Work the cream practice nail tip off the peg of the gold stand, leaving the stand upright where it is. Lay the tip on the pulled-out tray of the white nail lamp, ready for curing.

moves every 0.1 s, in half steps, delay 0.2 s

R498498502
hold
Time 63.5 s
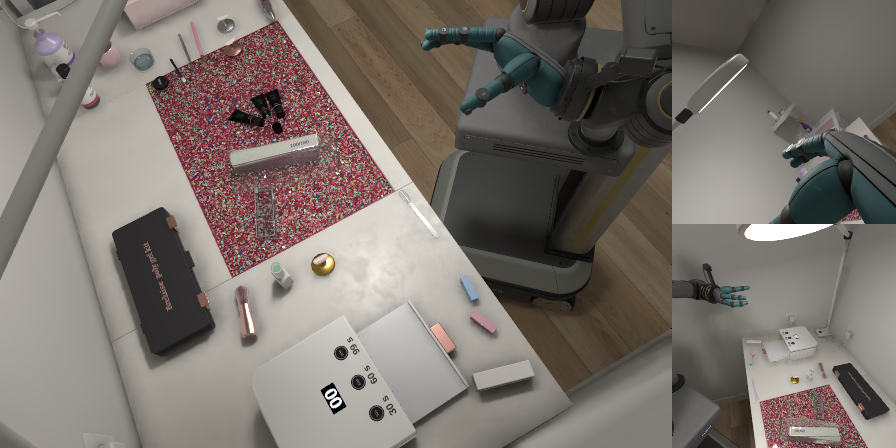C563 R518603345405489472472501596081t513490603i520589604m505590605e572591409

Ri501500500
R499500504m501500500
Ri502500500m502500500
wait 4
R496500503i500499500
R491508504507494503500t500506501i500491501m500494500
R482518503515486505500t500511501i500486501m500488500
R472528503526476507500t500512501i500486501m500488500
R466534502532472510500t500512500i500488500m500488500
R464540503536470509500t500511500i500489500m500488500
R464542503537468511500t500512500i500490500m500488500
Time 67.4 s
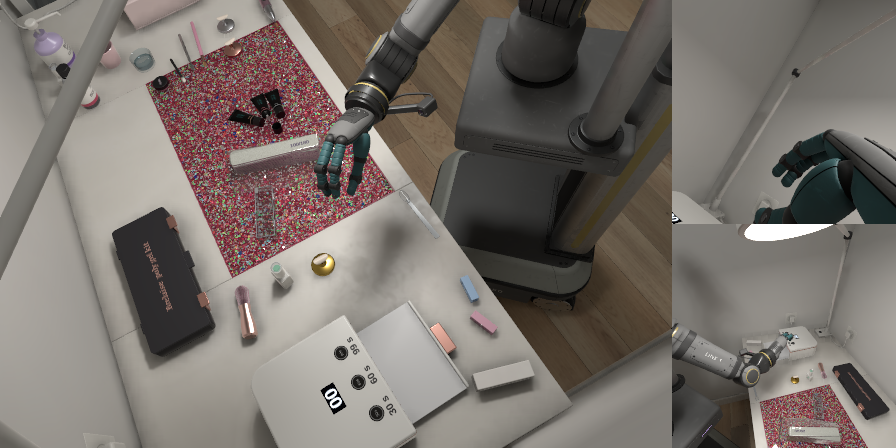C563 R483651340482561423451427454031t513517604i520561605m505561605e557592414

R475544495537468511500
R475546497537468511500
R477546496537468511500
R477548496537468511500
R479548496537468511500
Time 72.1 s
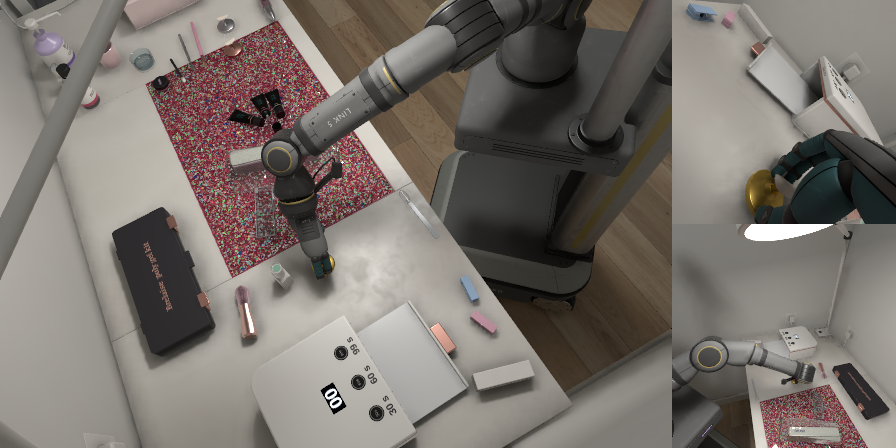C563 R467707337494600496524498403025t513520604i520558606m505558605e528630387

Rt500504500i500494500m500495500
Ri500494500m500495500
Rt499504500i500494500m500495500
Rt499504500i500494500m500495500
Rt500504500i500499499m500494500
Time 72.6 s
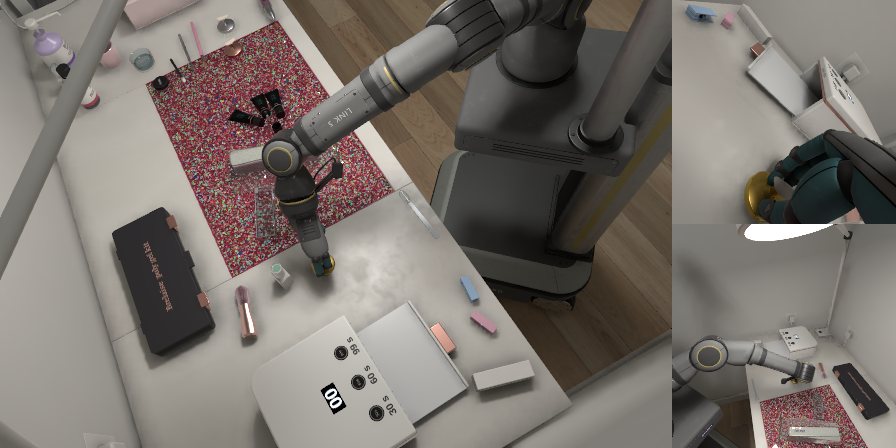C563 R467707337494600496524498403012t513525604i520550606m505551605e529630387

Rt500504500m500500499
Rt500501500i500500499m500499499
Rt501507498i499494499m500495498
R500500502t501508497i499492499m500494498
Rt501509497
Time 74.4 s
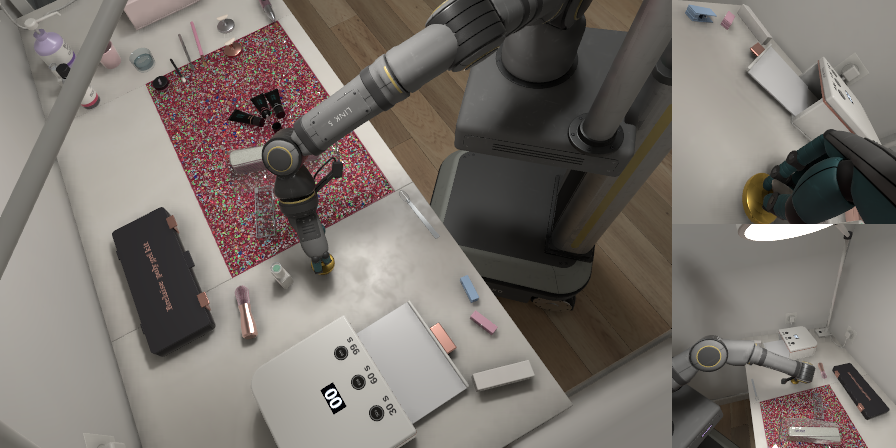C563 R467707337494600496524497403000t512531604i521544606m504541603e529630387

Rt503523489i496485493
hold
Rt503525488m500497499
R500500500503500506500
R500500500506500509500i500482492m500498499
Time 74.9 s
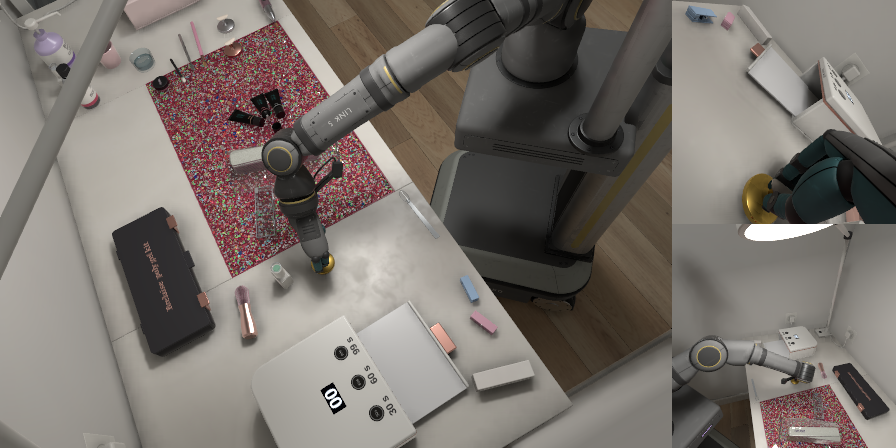C563 R467707337494600496524498403000t513531604i516546606m504540603e529630387

R502500500509500515500
R502500500511500514500t502524489i499481492
hold
Ri496484493m500496498
hold
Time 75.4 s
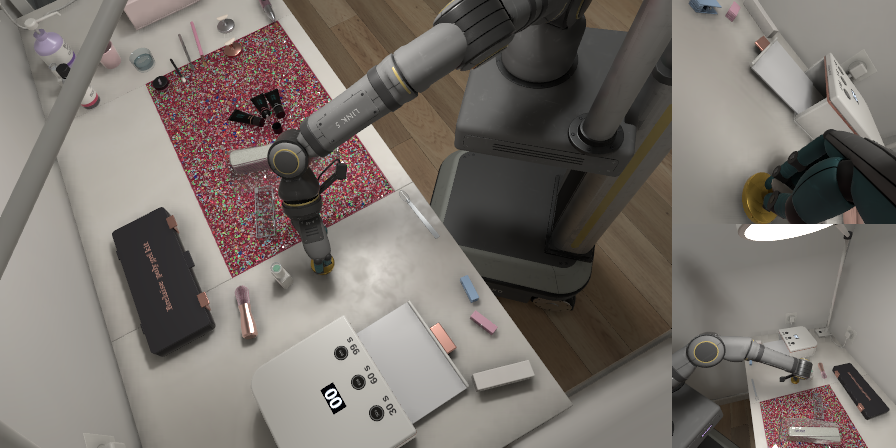C563 R467706337488599501524504403000t513531604i519545606m504541604e531628386

hold
Rt504522490m500494498
R500502502500500502500
hold
Ri493487494m500494497
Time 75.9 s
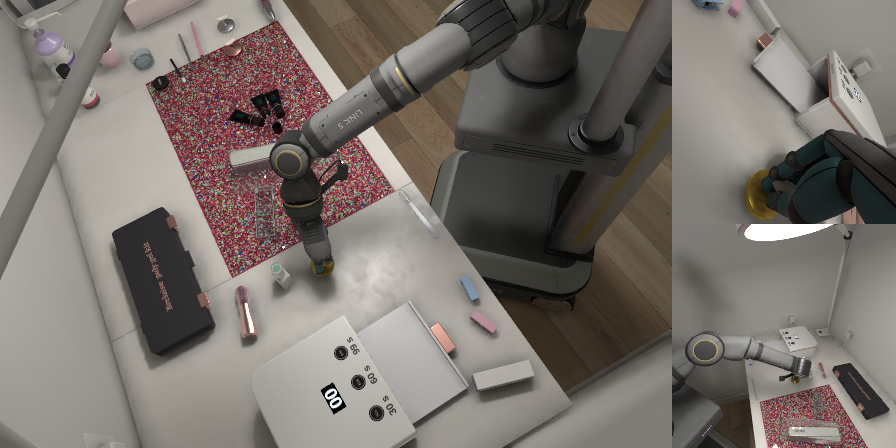C563 R467706337486599502524505403000t510534603i523541605m505541604e532628385

hold
Rt499492500i500499500m501507501
Rt500490500i501498499m501506500
R500506500t501491500
Rt500488500m501506500
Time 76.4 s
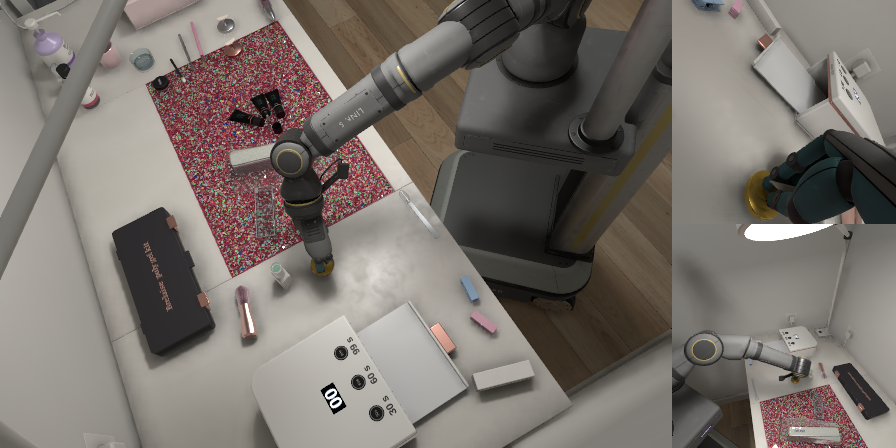C563 R467706337486599502524505403000t511533603i523543606m505542604e532628385

Rt499491500m500506499
Rt498494500m500507500
Rm501509502
Rt499500500m501512503
Rm502513504
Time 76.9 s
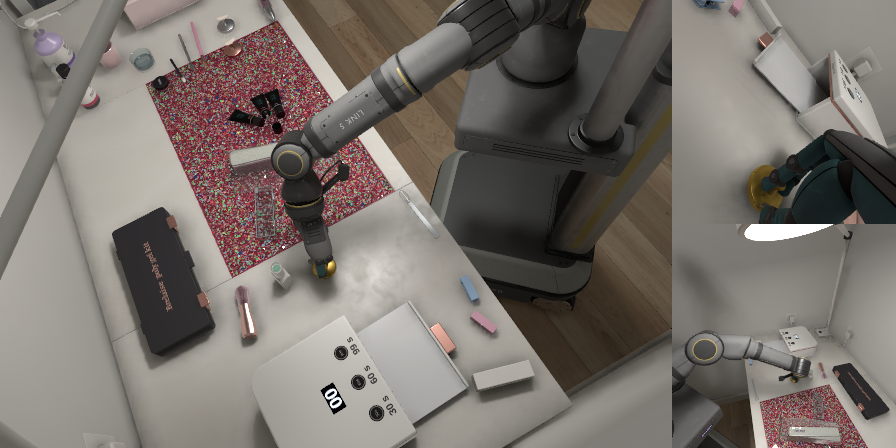C563 R467706337486599502523506403013t510520603i522540605m505551603e532628385

Rm503513503
Rm502507502
Rm501501502
Rm499493500
Rm499493500
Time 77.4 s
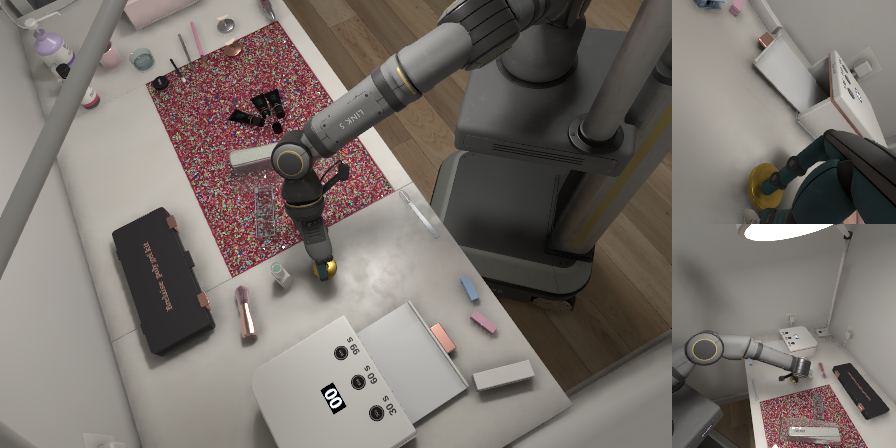C563 R467706337486599502523505403019t509520603i521538604m508566608e532628385

R498500502
R500492502m500497500
R503482504m500499500
R505466503m500501501
R505454503t500500501m499498500
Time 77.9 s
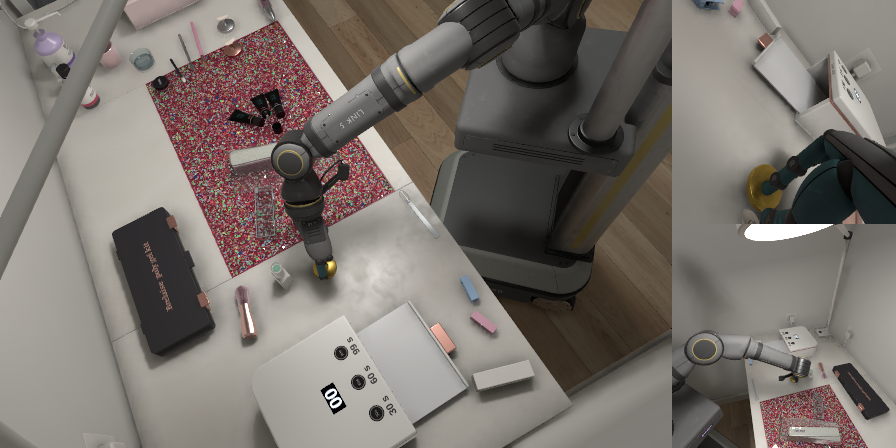C563 R467706337486599502524505403017t509520603i521538604m507560608e532627385

R502450502t500499501
R500454502
R500466502
R500482502
Rt501499500
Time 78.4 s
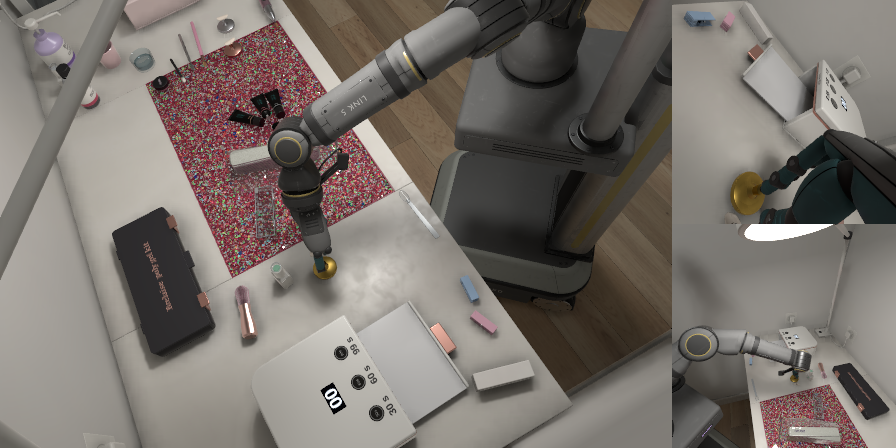C563 R468697337485599502523506403017t509519604i521539604m506559608e534623386

hold
hold
Ri502505502m500499500
Rt500493502i503516504m499493496
Rt502486502i502531504m498481480
Rt503477500i494540500m498479465
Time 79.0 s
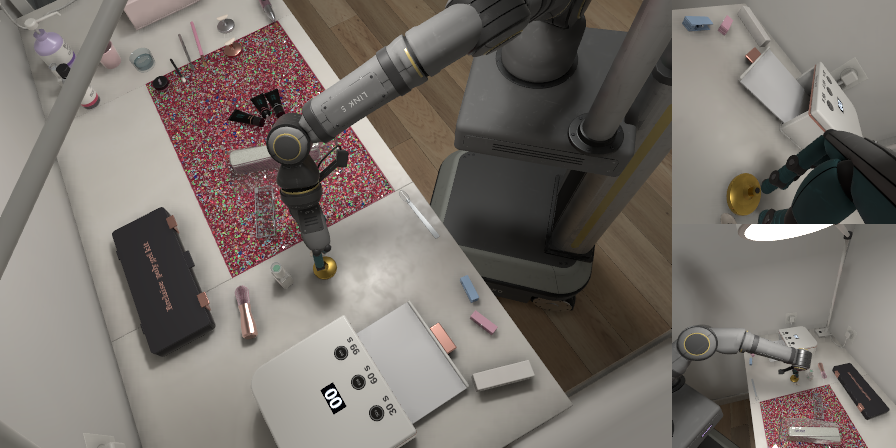C563 R468696337486599502524506403019t510518604i522541605m506558608e535622386

Rt503481499i490535497m498488463
Rt502486498i491520496m500497475
Rt500491498i494512496m501500488
Rt500495499
Rm501500498
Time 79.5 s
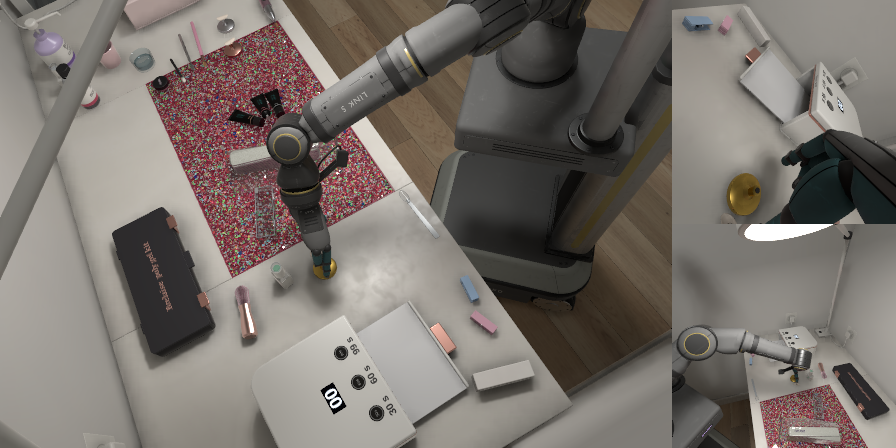C563 R468696337486599502524506403054t513493604i515583606m504537566e535622386

R498498502500502498500t500503501i499498500
R499498504497508493500t500508501i499493496
R497498507493516485500t500512497i499490491
R496500509490526478500t500513490i500492489
R494502509489532474500t500511487i501492488
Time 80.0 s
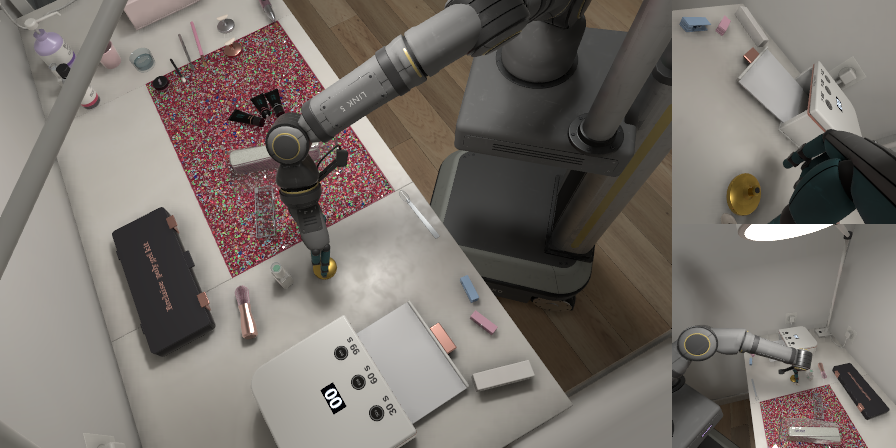C563 R468696337488599502522504402050t513495605i513578606m505537563e535623386

R494504511486534470500t500509489i501492493
R494506509486536470500t500504494i500497496
R494506511486536470500t500503497i500497499
R495508507486536470500t500503499e489508504
R496508509486536470500t500501500i500497500m500500499
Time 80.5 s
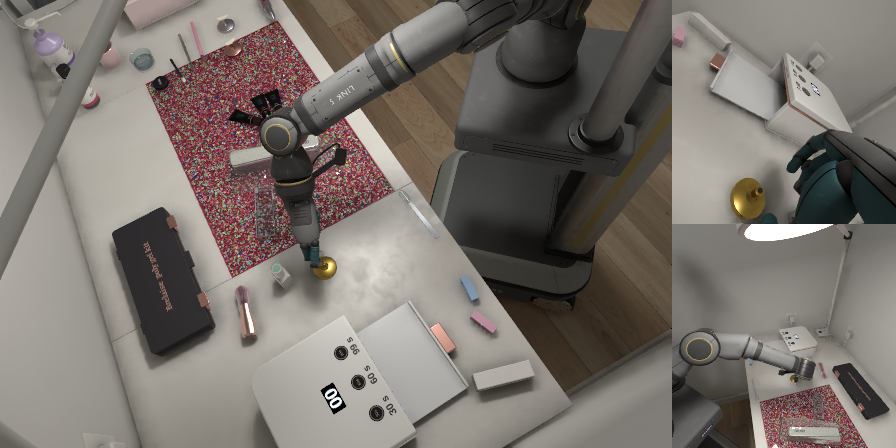C563 R467697338506600494499494400029t513510591i513567591m505537563e532623388

R496510509486536470500t500504500i501495499m500500497
R496510509486536470500t500501500i500499500m500499500
R495510507486536470500t500502500i500501500m500500501
R495510507486536468500
R497508507484536468500
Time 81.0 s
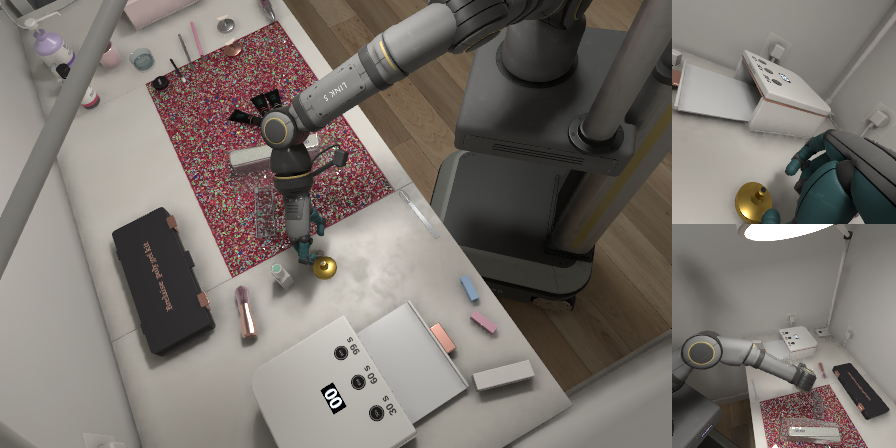C563 R467699339523595481472488405024t513513591i514563591m505536562e529624390

R498510509484536470500
R498510509486536470500
R497510507486536470500
R497510507486536470500
R498510509486536470500
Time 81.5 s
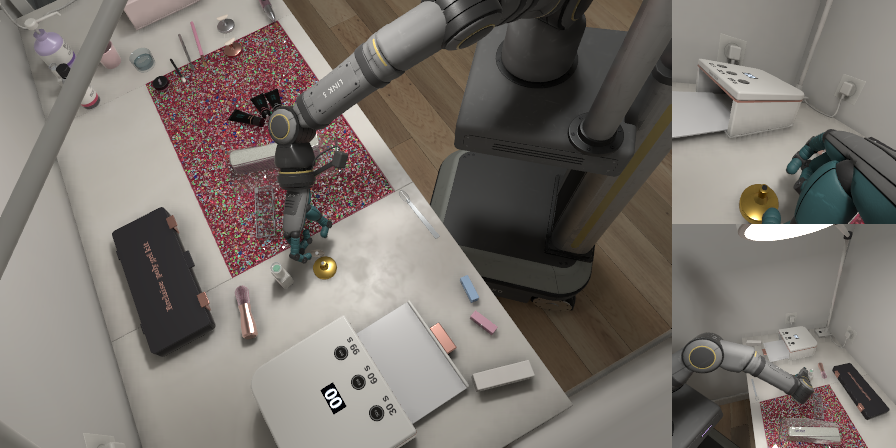C563 R467701340536586463446487417024t513514591i513565591m505537563e527625392

R500512508486536470500
R498512509486536470500
R499512506486536470500
R499510506487532474500
R501508506490526478500
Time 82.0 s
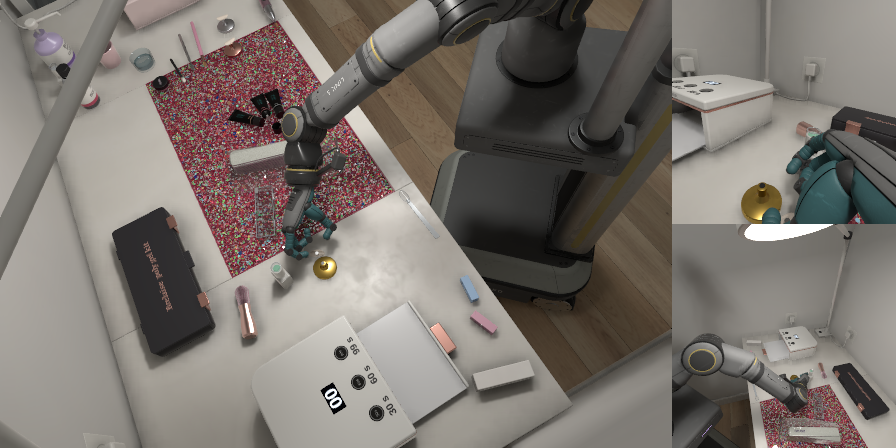C563 R466703340541573445425493434024t513514591i513565591m505537563e526624394

R501504504493516485500
hold
hold
hold
R498516502
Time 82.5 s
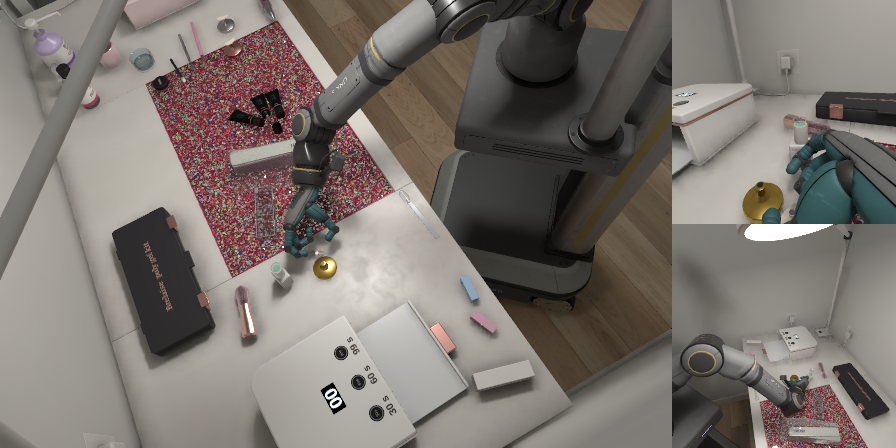C563 R466704341541564435416500446024t513514591i513565591m505537563e526624395

R496532503
R498542502e490532490
R498538502
R500530500
R500520502
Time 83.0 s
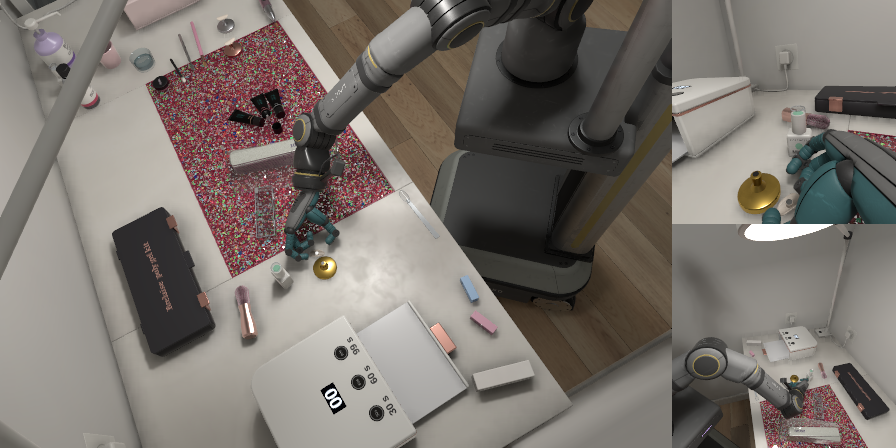C563 R466709341542564435416500446024t513514591i513565591m505537563e524627394

R501512504
R504506509
R504502511
R505500513t500499500
R505500515
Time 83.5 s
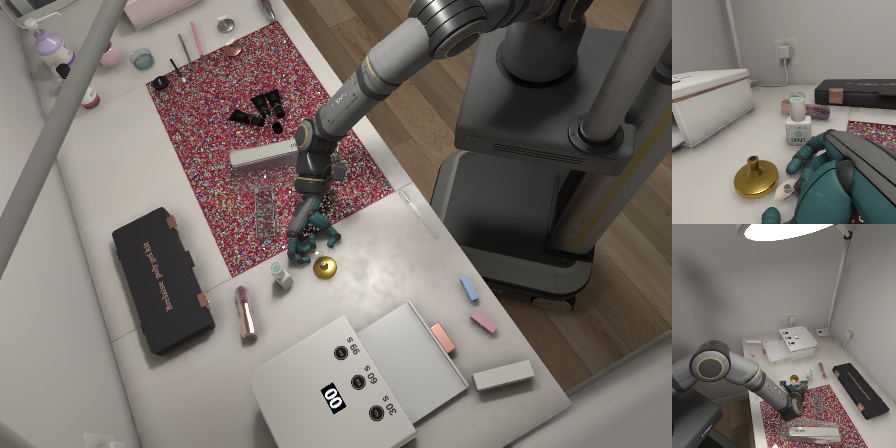C563 R466712341541564435416500446024t513514591i513565591m505537563e523630394

R505500515
R505500515
R505500513
R504500511
hold
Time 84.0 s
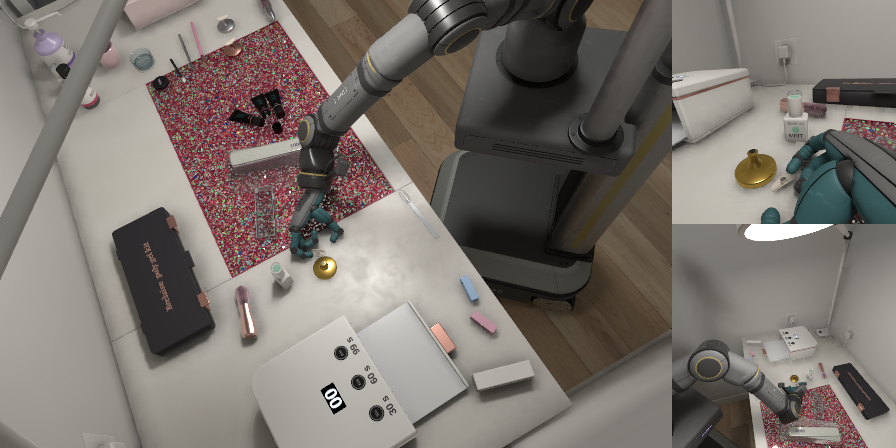C563 R467712344541564435416500446025t514514591i514565591m505537563e523629394

R501500506i499500501
R501500504
hold
Ri499500500
hold
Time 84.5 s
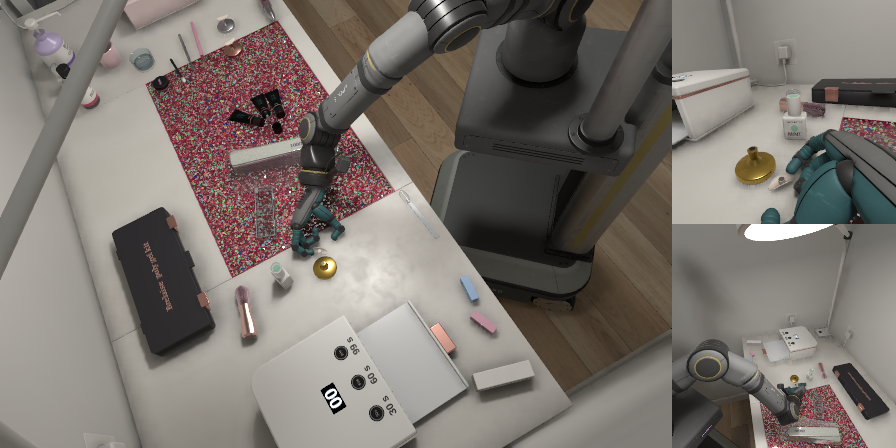C563 R468712345541564435416500446025t513514591i513565592m505537563e523628395

hold
hold
hold
hold
R504500501
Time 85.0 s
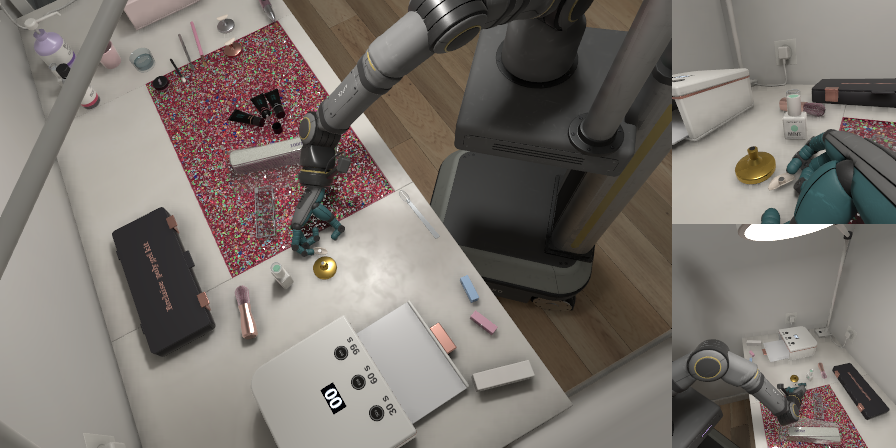C563 R468712345541564435416500446025t513514591i513565591m505537563e523628395

R506500501
R509500502
R509500506
R508500511
R509500515
R509500517
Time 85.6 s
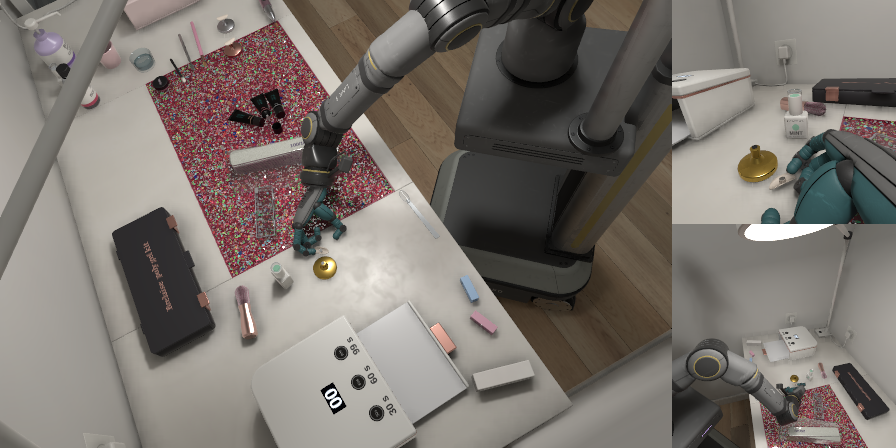C563 R469712345541564435416500446025t513514591i513565591m505537563e524627395

R509500517i499499500
R507500515
R504500511
hold
hold
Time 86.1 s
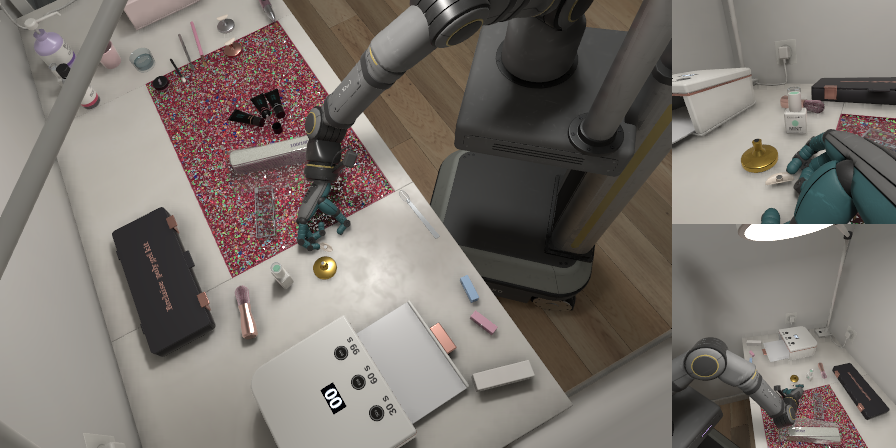C563 R470712348541564435416500446025t513514591i513565591m505537563e524626395

hold
hold
hold
hold
R490500492t500504500i500495500
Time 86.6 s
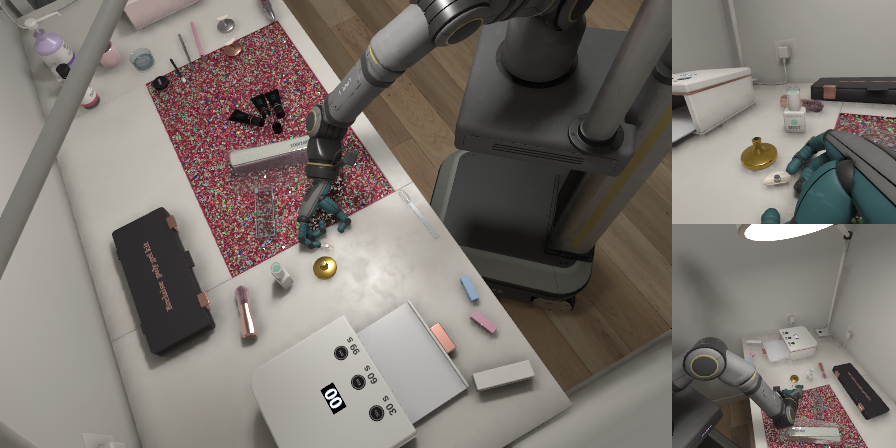C563 R471712348541564435416500446025t513514591i513565591m505537563e524626396

R480498481500498500500i501495500
R483498477500494500500i501495500
R494498481500490500500t500503500i500497500
R506498491500488500500
R512498498500488500500
R511500504500490500500t500499500i500499500
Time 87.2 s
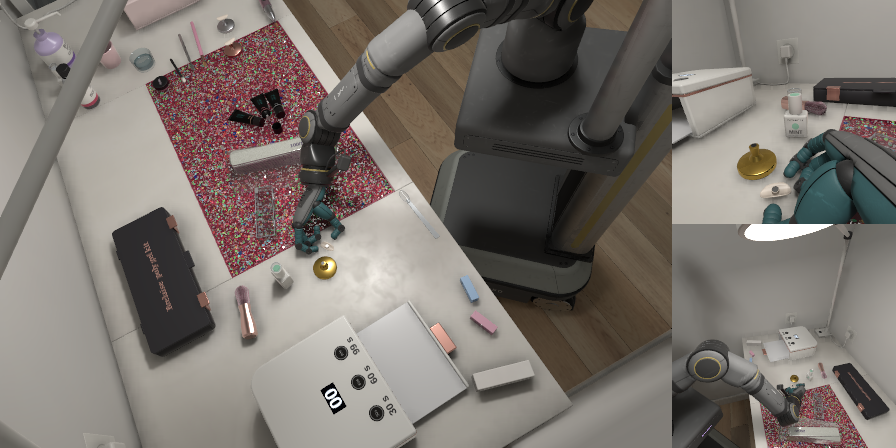C563 R468712345543564437417500444018t513517591i514559591m505537563e523628395

R508500509500492500500t500501499i500497499m500500498
R507500513500492500500t501503499i501495499m500500497
R507498513t501504499
R507498513498494500500t500504499m500500497
R506498511498494500500t500500501i499503501m500500502
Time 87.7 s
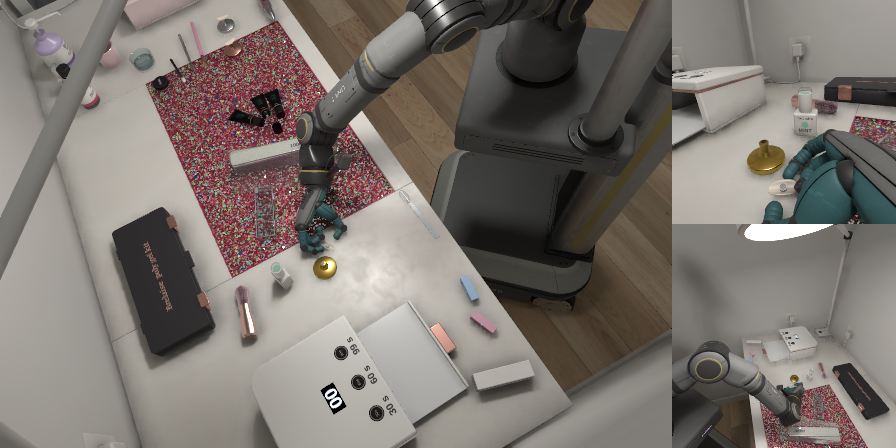C563 R470712346547565440421500438014t514520590i514556591m505537561e522629395

Ri499504501
hold
hold
hold
hold
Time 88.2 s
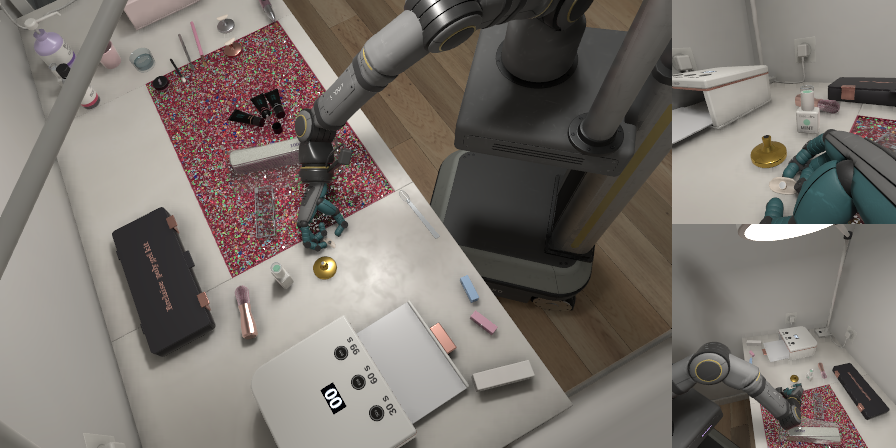C563 R472712347549564441424500435013t514521590i514557591m505537562e522629396

hold
R500502500500490500500
R498504498500482500500
R498504498500482500500
hold
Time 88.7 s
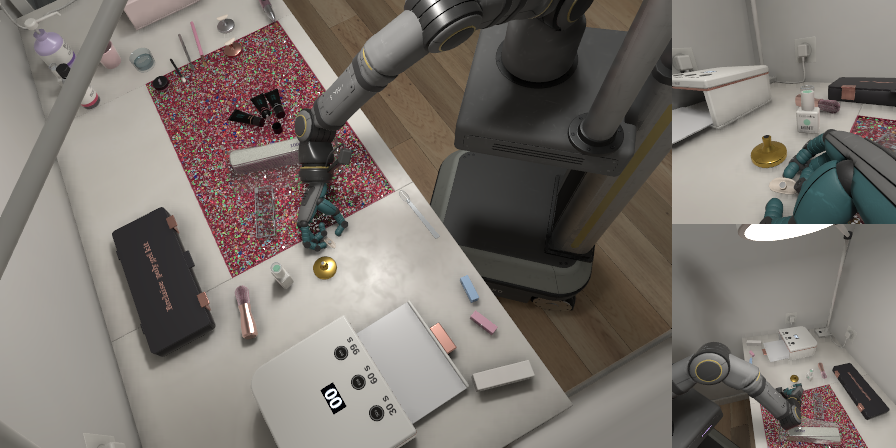C563 R472712347550564442424500435013t514521591i514557591m505537562e522629396

hold
Rt499500500
Ri500501501m500499501
hold
Rt499505500i500496501
hold
Ri500495500m500501499
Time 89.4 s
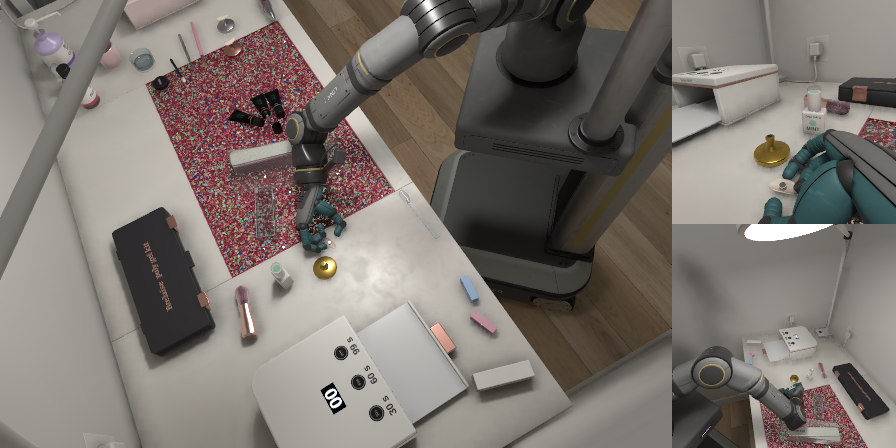C563 R471713347554564446430499429013t515521591i515557591m505536563e520632396

Rt500503500i501495500
Ri501495500
Ri501495500
Rt499502500i500495500
Rt499503500i500495500
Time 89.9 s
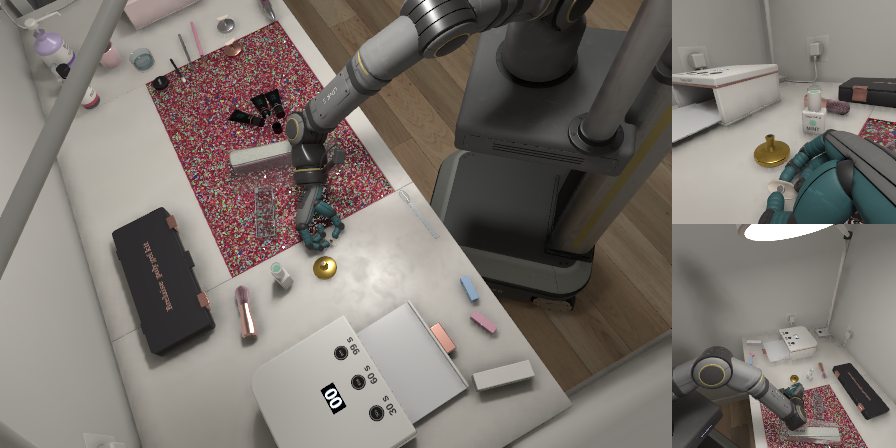C563 R471713347554564446430499429004t515527591i515550592m505537562e520632396

Rt499503500i500495500
Rt499504500
Rt499500500i500499500
Rt499502498i500498498
Rt500504497i501496497m500500497
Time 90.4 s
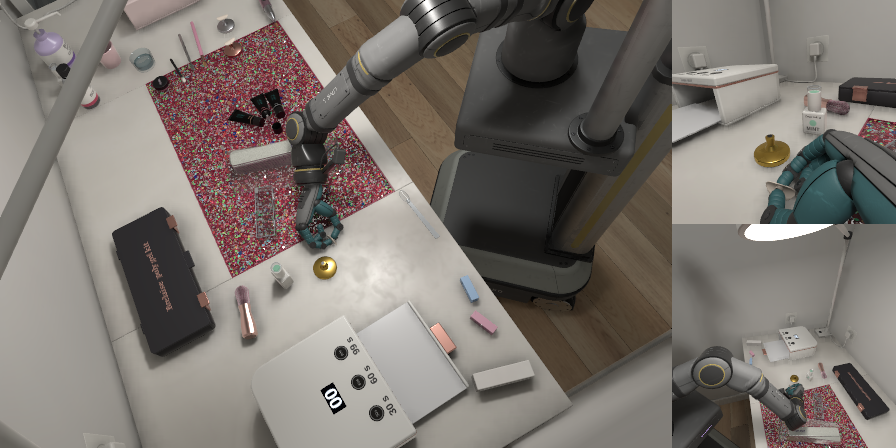C563 R471713347554564446430499429000t515529591i516544592m505537562e520632396

hold
Rt500504498
Rt500504499m500500497
hold
Rm500500497
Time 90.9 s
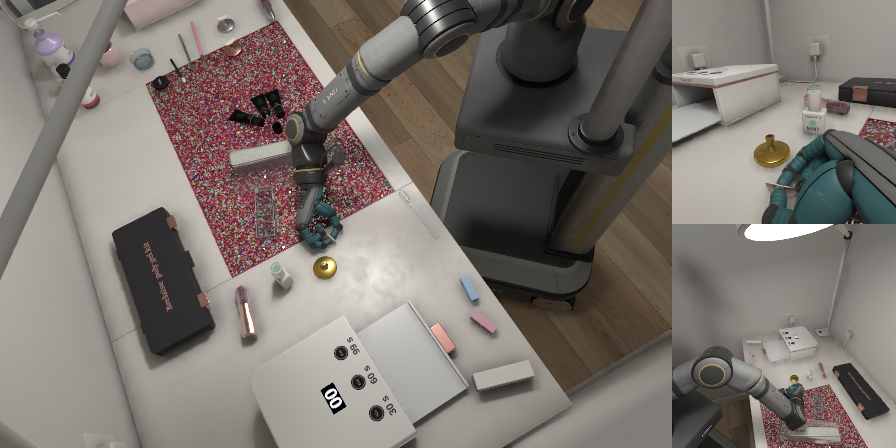C563 R471713347554564446430499429000t515530590i516543591m505537559e520632396

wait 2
R502494500m500500498
R502484500500500500500
R508468498500496510500
R514454499500494520500t501502499i500498500m500500498
R527442493500490535500i500499500m500500499e541438490
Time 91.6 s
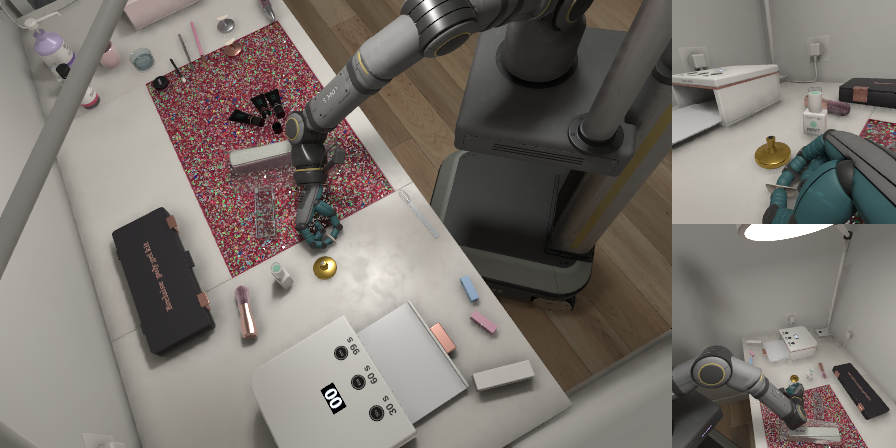C563 R471712347554565446430500429000t515530590i516543591m505537555e521631396

R538436487502488540500m500500501e555428488
R550438476501486547500i500498499m500500502
R557446469501484547500
R560456460501484549500t501503499i501497499
R560462454501484547500i501497498
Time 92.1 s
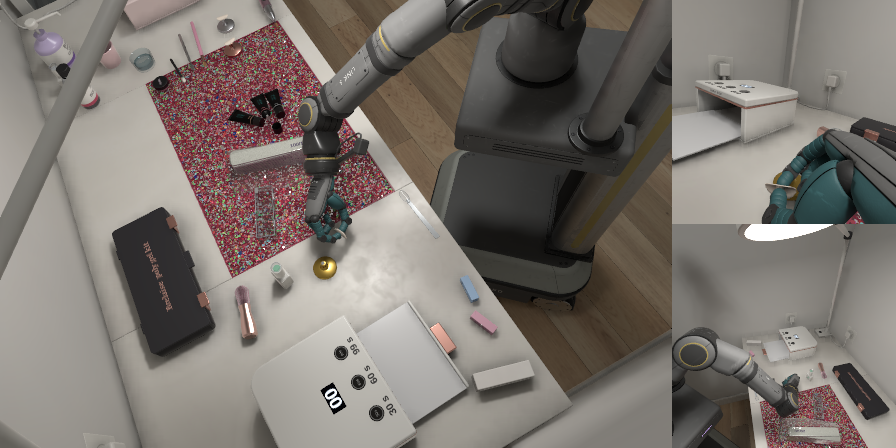C563 R478701344540577450437483424000t515530590i516544592m505537555e529619395

R561468448501484549500m500500499
R559474444501484547500t501502499i500498499
R556480440501486549500m500500501
R553484437501486547500e552480486
R550488433501486549500
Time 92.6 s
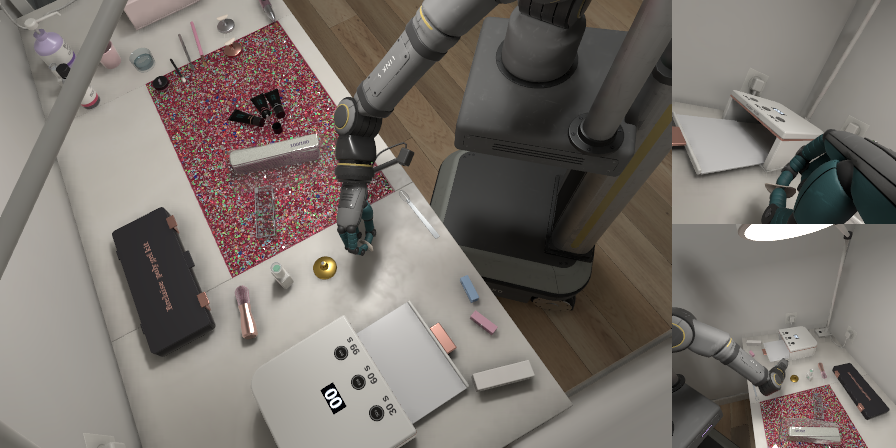C563 R489694334517587454455465418000t515530590i516543591m505537555e541608394

R548490432501486549500
R543494429501486549500
R539496427501486549500
R535500426501484547500
R530502425501484549500
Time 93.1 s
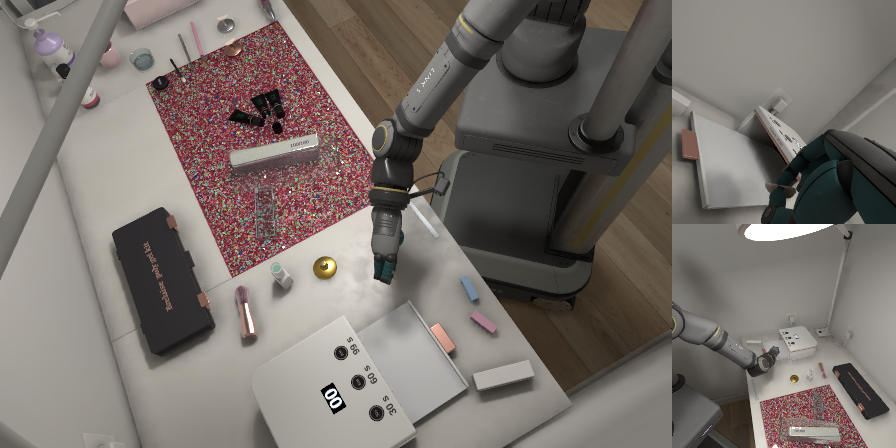C563 R498692320491589456477455414000t515530590i516543592m505537556e551605391

R526506424499486549500
R524506422499486549500e538536454
R518510423499486549500
R512514424501486547500
R505520430500488543500t500503499i500497499
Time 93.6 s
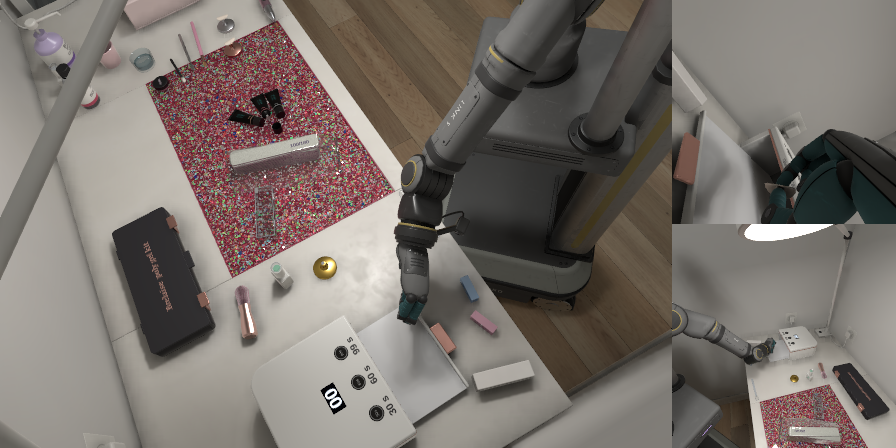C563 R502693304467582454502452412000t515530590i516543592m505537556e557610383

R500524437499490537500m500500499
R495526452499492527500t501504498i501496498m500500498
R491526465
R492518481t501505498m500500498
R495510493t500503499i500498499
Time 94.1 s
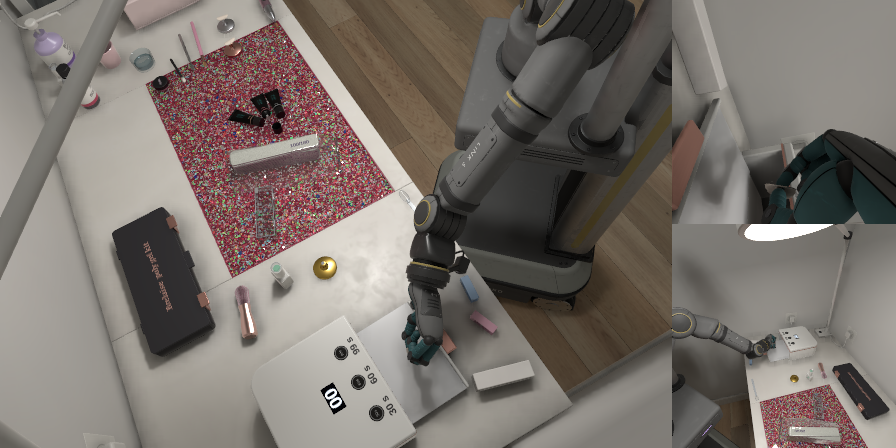C563 R502697290450571451522456413000t515530590i516543592m505537555e561620375

Rm500500501
Rt501503499m500500502
Rm500500503
hold
R496502503499494496500
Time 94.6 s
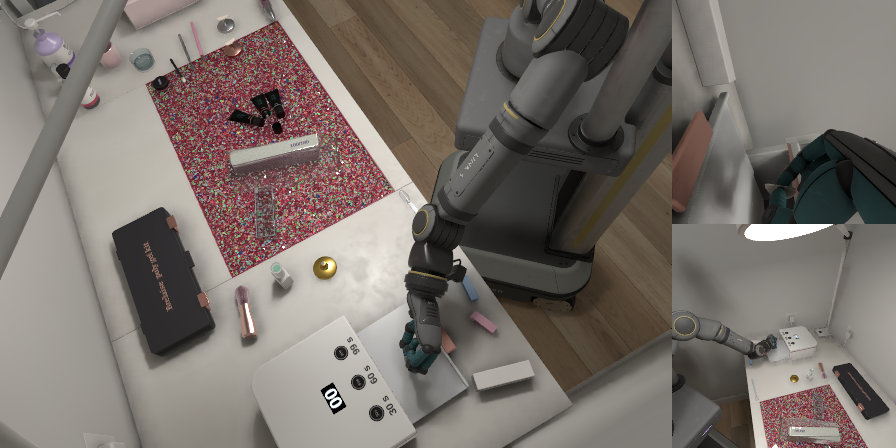C563 R502699289449571451523456413000t515530590i516543592m505537555e561623373

R493512505496482491500
R491522508496478489500
R491528508496482491500
R495528505
R499522504
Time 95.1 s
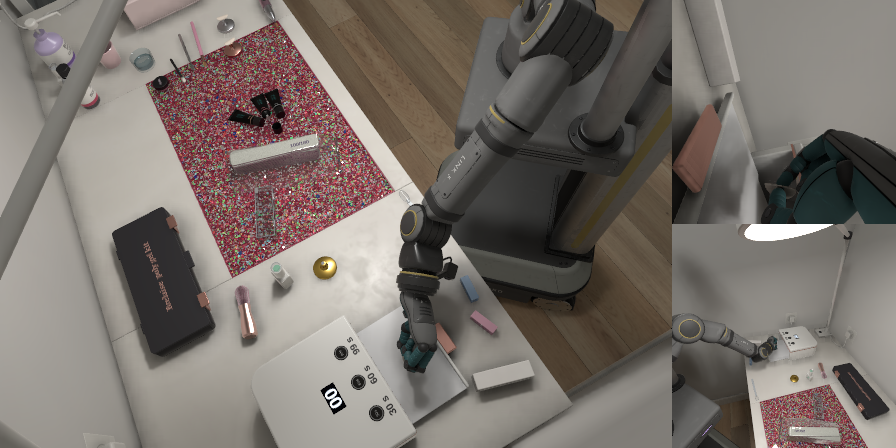C563 R501702289456572446528454416000t515530590i516543592m505537557e557625373

R498516502
R498512502
hold
hold
R500500502
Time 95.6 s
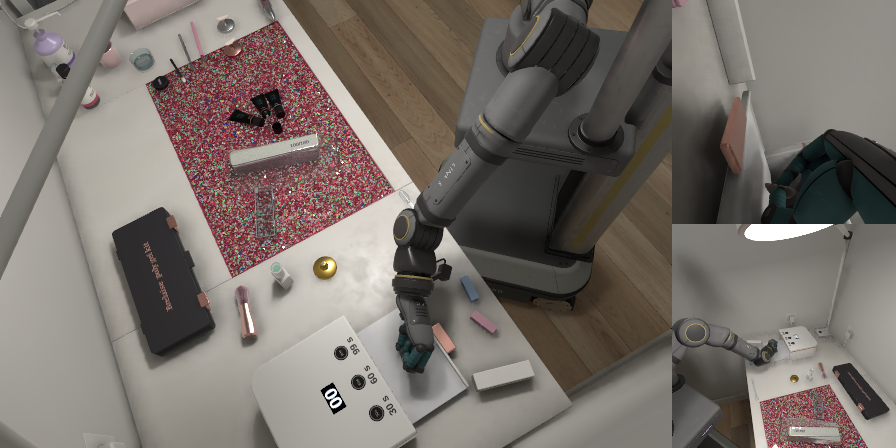C563 R501706289459572445529453417000t515530590i516543592m505537557e554629372

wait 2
Rt500501499i500499499
R499498504t499500500i500499500
R497496507t500499500i500501500
R496494511t500498500i500502500
R495492515t501497500i500503500
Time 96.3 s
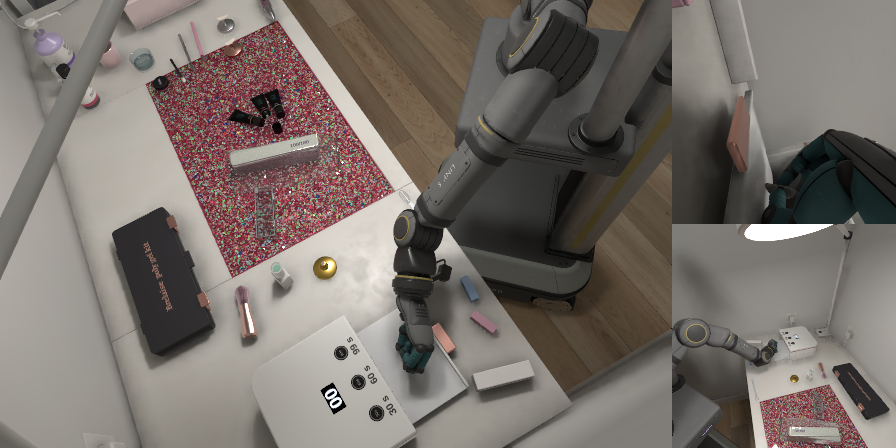C563 R501707289459572445529453417000t515529590i516544592m505537557e554629372

R495492517t500497500i499503500
R494494520t499492501i498511500m500500502e504494501
R494494520t498488500i498515499m500499503
R493494518t498486501i498517500m500499503
R494494520t498487501i498514500m500500503
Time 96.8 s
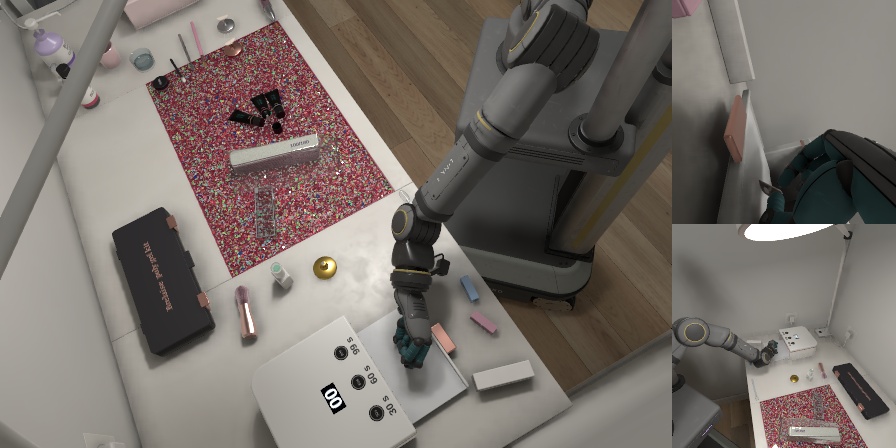C563 R500706292459572445529453417005t515525591i515549592m505537557e554627373

R494492520t499493500i499509500m500500503
R494490520t499498499
R494486520
R494484520
R495478517
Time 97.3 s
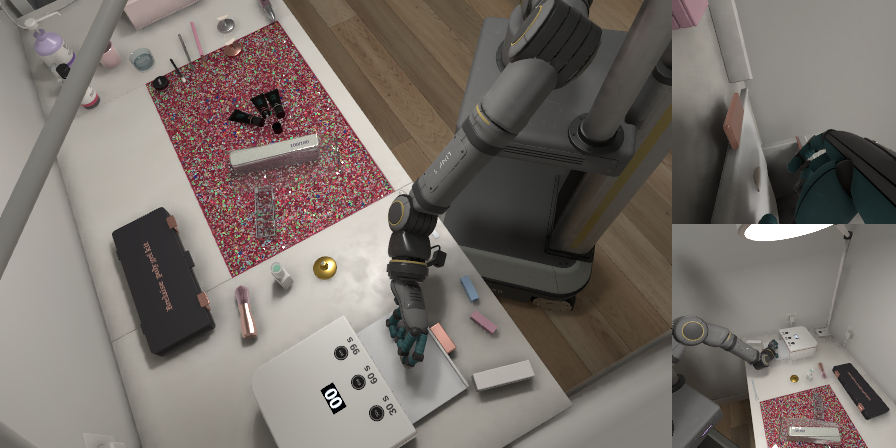C563 R499704295459572444529453417030t513510591i513568592m505536562e554626373

R495472515
R496468513
R498468511
R499478506
hold
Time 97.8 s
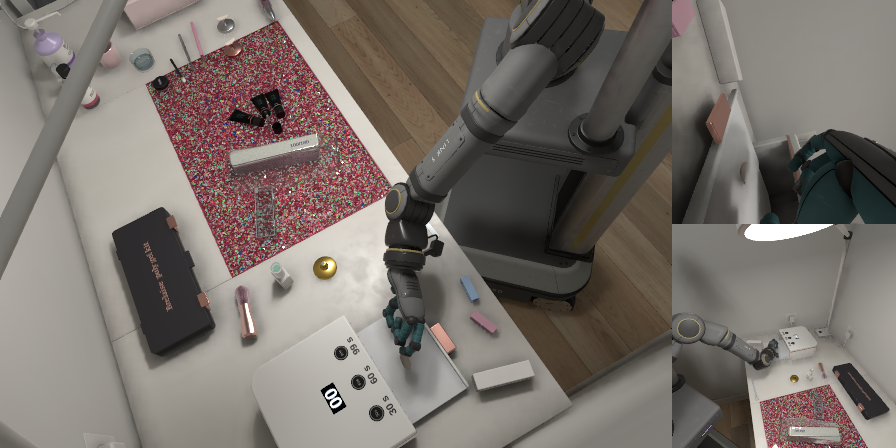C563 R498700298458572444529453417029t512511591i513569592m505536562e554622375

R498496502
hold
hold
hold
R501470506499504494500t500498501i500502501
R504442511500508488500t501492507i500508508
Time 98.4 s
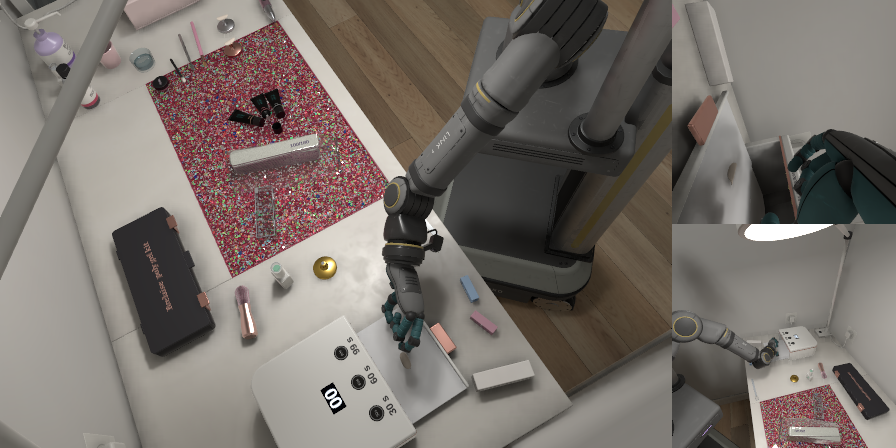C563 R498697299459572445529453417029t512511591i513569592m505536562e555620376

R511410524499512482500t501489512i500513513e525432544
R520396539498514478500t500486512i500511512
R527394556497516476500t500491508
R533402567497516474500t501495502i500503501
R534418569498516478500t500498500
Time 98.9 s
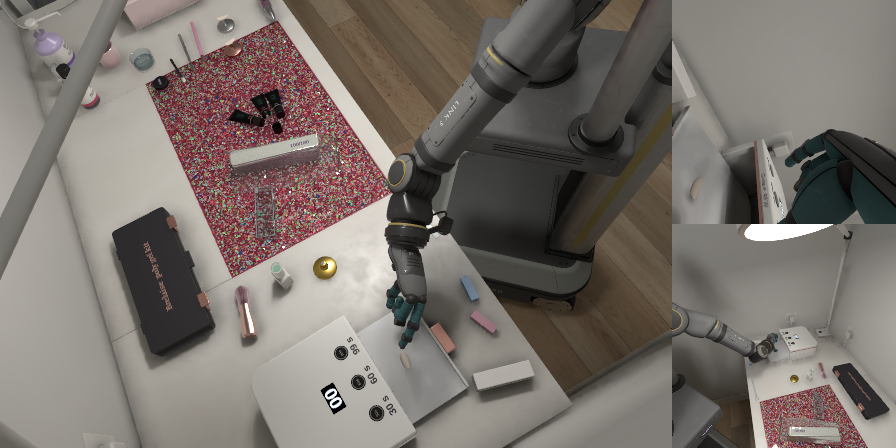C563 R500684303462575446519450416050t513497604i512584605m505536562e558611382

R530438561499512482500
R520462543500508488500
R510480522
hold
hold
